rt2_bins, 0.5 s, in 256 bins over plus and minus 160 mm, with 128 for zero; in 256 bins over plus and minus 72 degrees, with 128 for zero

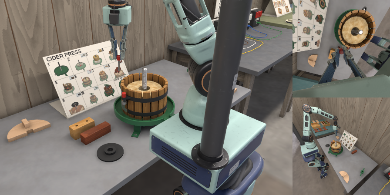R 467 -28 325, 0 1 -100, -82 -57 -1, 16. Base. Camera -304 575 671, 62 -61 -49, -70 -71 1

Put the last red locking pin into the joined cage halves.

0 100 27 145 128 128 91 255 128 128 128
